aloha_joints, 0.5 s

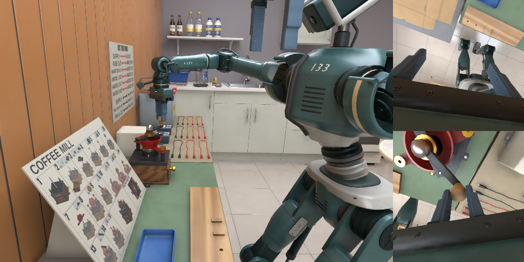R joints 110 60 -113 85 -80 86 -6, 496 -391 985, 0 0 -100, 49 -87 0, 26. L joints 146 52 -105 100 -51 113 -129, 350 261 1249, 0 0 -100, 0 -100 0, 110. Torso joints 385. Base. Camera 541 684 1224, -17 -95 -26, -99 17 3
[2.547, 0.914, -1.830, 1.743, -0.884, 1.978, -2.244, 1.00, 1.924, 1.049, -1.971, 1.488, -1.391, 1.498, -0.111, 0.24, 0.385, 0.000, 0.000, 0.000]

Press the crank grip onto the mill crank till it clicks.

[2.543, 0.909, -1.831, 1.739, -0.885, 1.976, -2.246, 1.00, 1.897, 1.047, -1.974, 1.482, -1.398, 1.471, -0.114, 0.00, 0.385, 0.000, 0.000, 0.000]
